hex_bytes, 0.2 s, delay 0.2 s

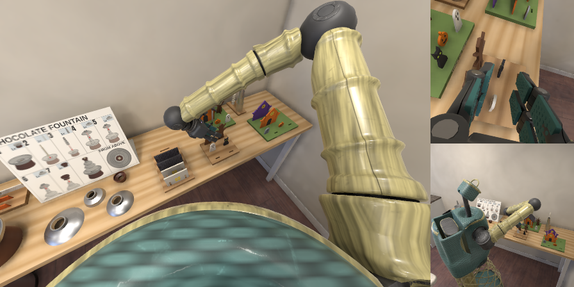R -8 552 500, 59 74 33, 49 0 -87, 36. Base. Head -1 51. Camera 695, 0 78 63, 100 0 0

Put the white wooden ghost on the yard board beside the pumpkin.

72E8038DF800800800ADB800800800800800
